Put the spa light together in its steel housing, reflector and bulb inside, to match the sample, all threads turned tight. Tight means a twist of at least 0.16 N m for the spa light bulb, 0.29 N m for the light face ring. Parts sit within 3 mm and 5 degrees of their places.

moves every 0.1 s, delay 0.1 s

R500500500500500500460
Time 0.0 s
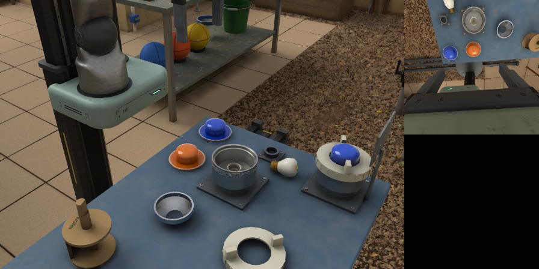C534 R500569436500600500443500418110e436501500

R499505497500500500460
R497513491500500500460
R495523484500500500474
R493534478
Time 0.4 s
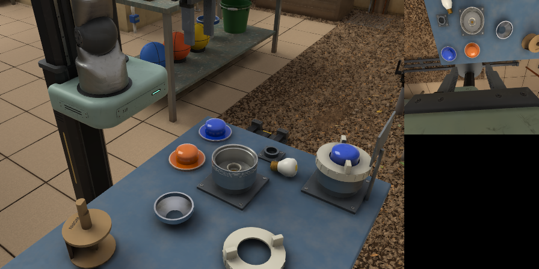C534 R498574432500600500443500418044e437501497

R491541473
R490544470
R490545469
R489546469
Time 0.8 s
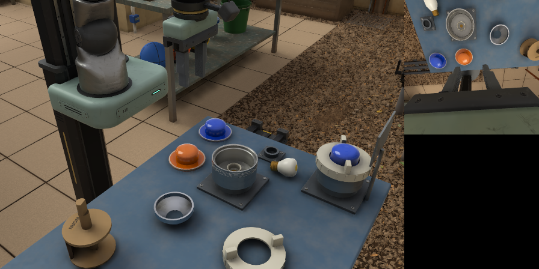C534 R495591421500600500443500418044e441503490

R489546469
R490545470
R490545469
R490545469
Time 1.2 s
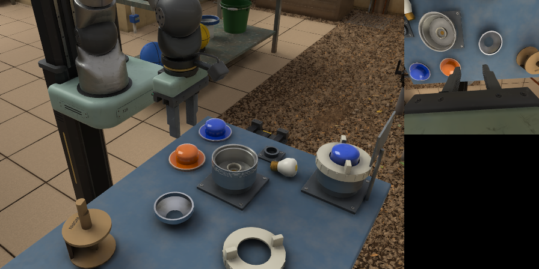C534 R490612407500600500443500418044e448509476

R490543471
R491539474
R493531479
R496521486
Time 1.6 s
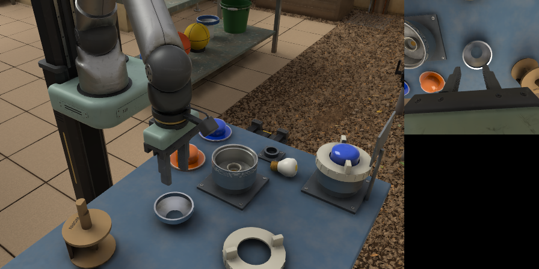C534 R486632394500600500443500418044e453520459

R498511492
hold
hold
hold
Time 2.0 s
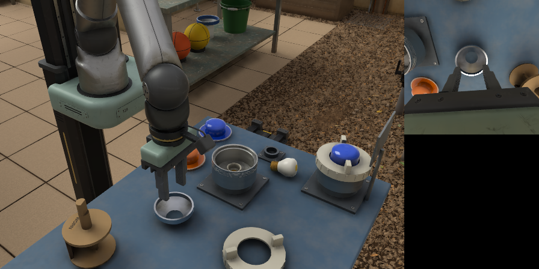C534 R485634392500600500443500418044e454522457

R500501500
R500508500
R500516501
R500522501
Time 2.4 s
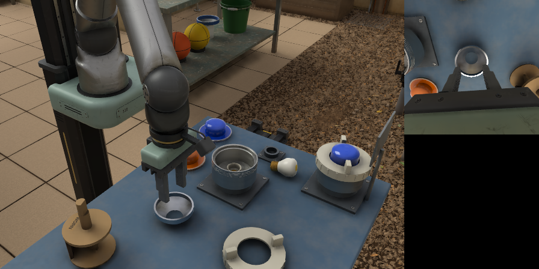C534 R485637392500600500443500418044e454522456

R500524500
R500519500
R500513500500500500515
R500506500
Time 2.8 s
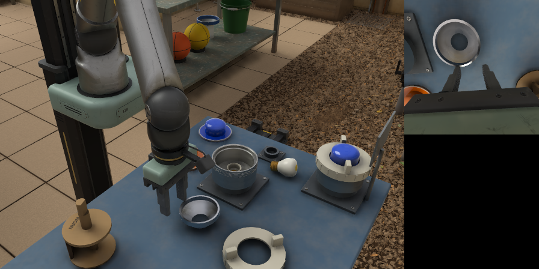C534 R485646392500600500443500418044e456527452

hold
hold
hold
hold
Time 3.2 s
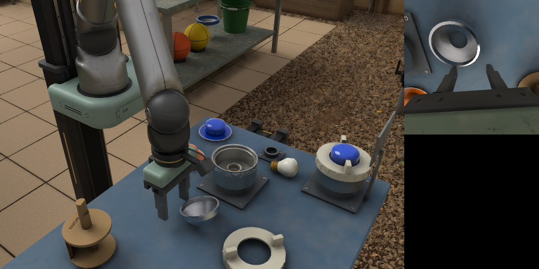C534 R485647392500600500443500418059e456527452

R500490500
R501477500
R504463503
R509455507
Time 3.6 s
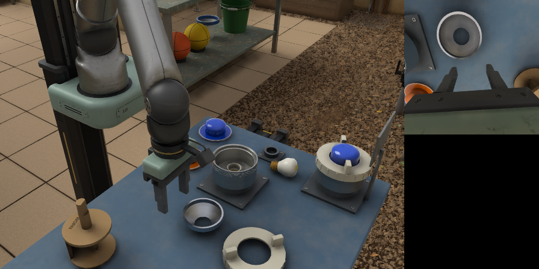C534 R486640392500600500443500418059e455525454

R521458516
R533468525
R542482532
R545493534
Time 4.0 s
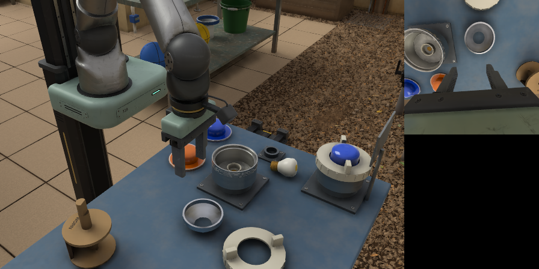C534 R499623403500600500443500418059e456516466

R543500533
R539501529
R529501521
R518501514
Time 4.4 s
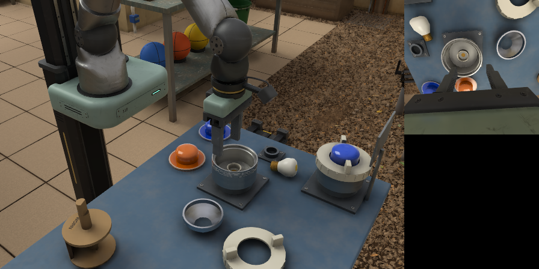C534 R515623415500600500443500418059e462517470

R508501507
R503500502
hold
hold
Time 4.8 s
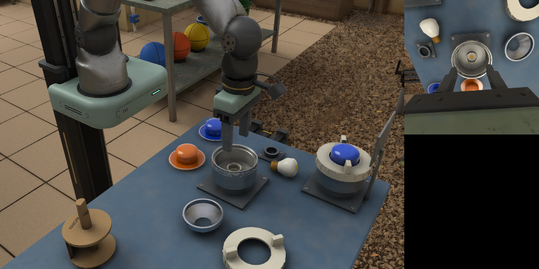C534 R518623417500600500443500418059e464517472

R503494496501500501500
R507490494502500502500
R506503495
R502518498
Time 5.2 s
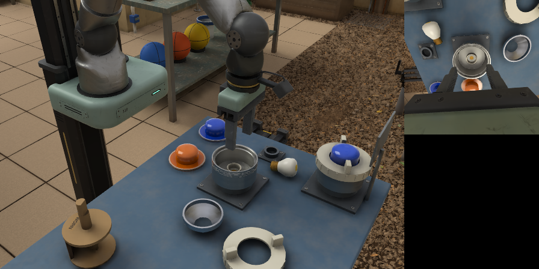C534 R520621415498600502443500418059e465518471

R500523499
R500521500
R500516500
R500512500
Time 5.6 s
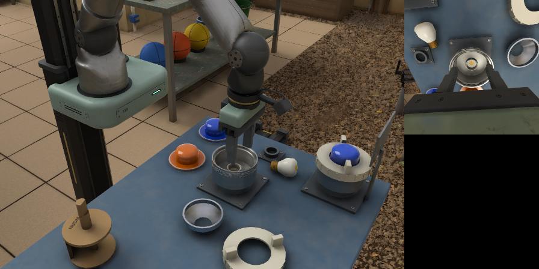C534 R520631415498600502443500418059e468522467

R500506500
R500502500
hold
hold
R499491499500500500497
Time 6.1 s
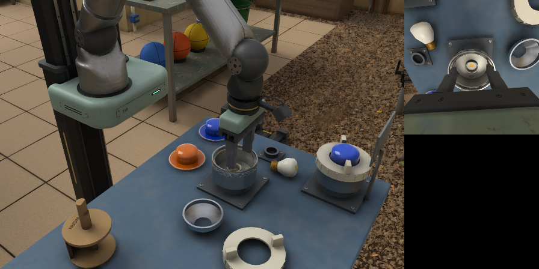C534 R520633415498600502443500418059e469522467

R496484495
R487487481500500500497
R478495468
R471503460499500499497
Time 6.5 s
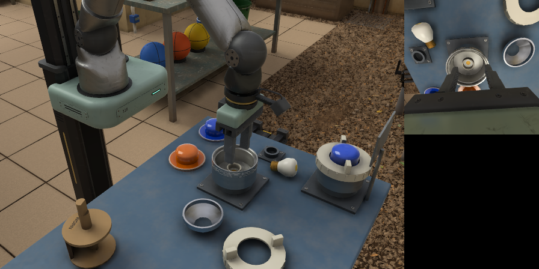C534 R518628411498600502443500418053e467521466

R470507458
R472510461499500499497
R476512466
R483511477500500500497
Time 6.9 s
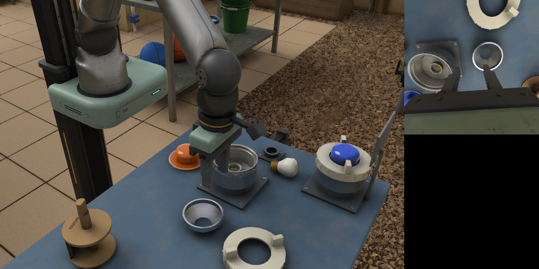C534 R505630394499600501443500418047e462525457

R491509487
R496505495499500500500
hold
hold
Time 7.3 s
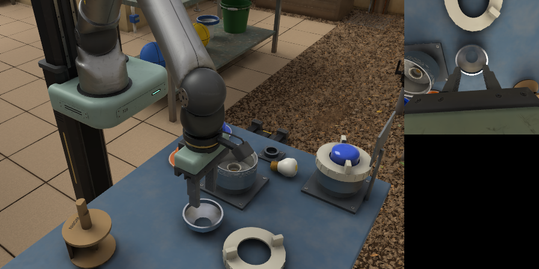C534 R500634387500600500443500418044e461528453

R501500500
R501502500
R501508500
R500516500
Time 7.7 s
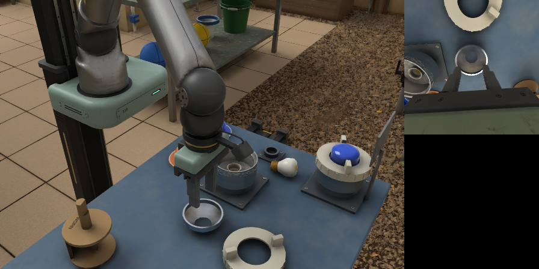C534 R500635386500600500443500418044e461529452

R500522500
R500524500
R500520501
R500513500500500499515
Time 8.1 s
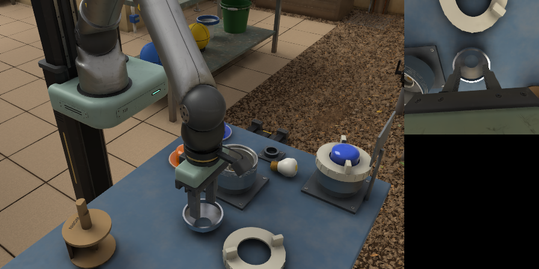C534 R500643386499600500443500418044e463532450

R500506500
R500502500500500500500
hold
hold
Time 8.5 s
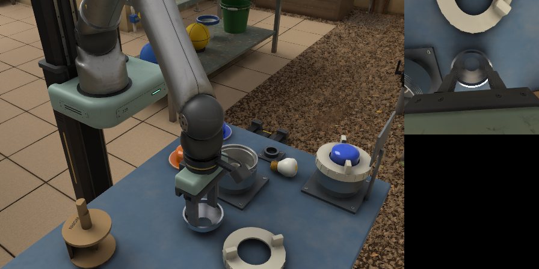C534 R501646386500600500443500418056e463533448

hold
R500492500
R500481500
R501466502
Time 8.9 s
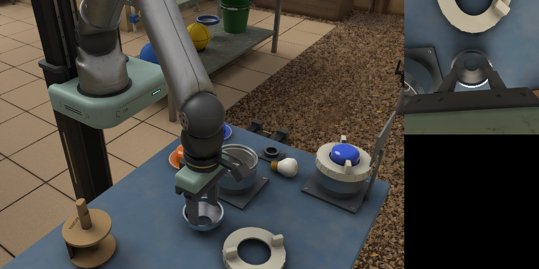C534 R501644386500600500443500418056e463533449

R503457505
R509456516500499500500
R516461528500498500500
R523475538500497501500
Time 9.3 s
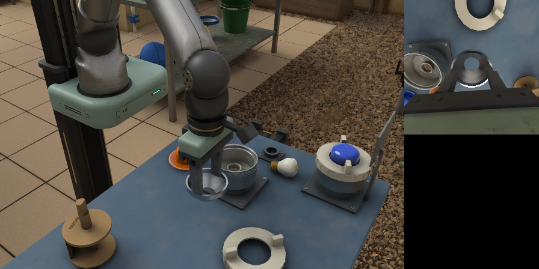C534 R503626392500600500444500417056e460525456

R526490544500497501500
R526499543501497500500
R523502538501497500500
R517503528500498500500
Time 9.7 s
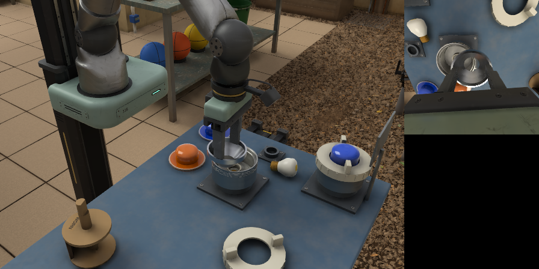C534 R514622410500600500447500415056e462518468

R511502518
R504501508
R501501502
hold
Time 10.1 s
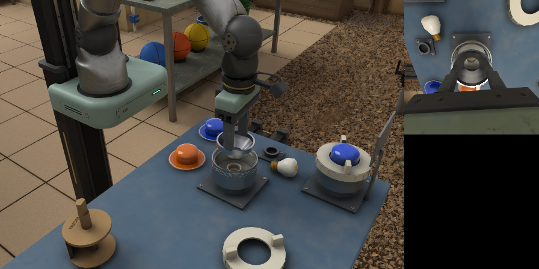C534 R518623417500600500448500414056e463517471

hold
R500507500
R500515500501499499500
R500520500
R500522499
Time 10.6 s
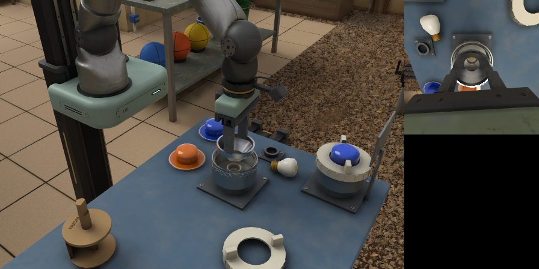C534 R518626417500600501449501414056e464518470

R500519500
R500514500
R500510500
R500509500
